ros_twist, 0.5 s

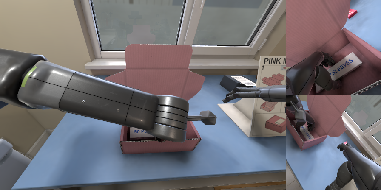R 431 -341 136, 0 1 -100, 92 40 0, 96, tips 15 -36 107, 21 129 107, 4 129 109, -13 129 106, -30 122 87. L 492 -80 20, 0 0 -100, -100 1 0, 60, tips 15 -9 125, 21 -84 126, 4 -84 125, -13 -85 122, -27 -87 109. Base. Head -4 17. Camera 273 -9 359, 79 -7 -61, -7 -100 2

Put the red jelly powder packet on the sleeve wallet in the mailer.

right_twist: {linear: {x: 0.149, y: 0.006, z: -0.017}, angular: {x: 0.00, y: -0.01, z: -0.21}}
right_gripper: {position: 0.096}
right_thumb: {thumb_x: -0.001, thumb_y: 0.008, thumb_z: 0.009}
right_index: {index_x: 0.000, index_y: -0.012, index_z: 0.011}
right_middle: {middle_x: 0.000, middle_y: -0.012, middle_z: 0.013}
right_ring: {ring_x: 0.000, ring_y: -0.013, ring_z: 0.010}
right_little: {little_x: 0.002, little_y: -0.005, little_z: 0.005}
left_twist: {linear: {x: 0.001, y: 0.000, z: 0.118}, angular: {x: 0.00, y: 0.00, z: 0.00}}
left_gripper: {position: 0.060}
left_thumb: {thumb_x: 0.000, thumb_y: 0.000, thumb_z: 0.000}
left_index: {index_x: 0.000, index_y: 0.000, index_z: 0.000}
left_middle: {middle_x: 0.000, middle_y: 0.000, middle_z: 0.000}
left_ring: {ring_x: 0.000, ring_y: 0.000, ring_z: 0.000}
left_little: {little_x: 0.000, little_y: 0.000, little_z: 0.000}
cmd_vel: {linear: {x: 0.000, y: 0.000}, angular: {z: 0.000}}
head: {pan: 0.00, tilt: 0.00}
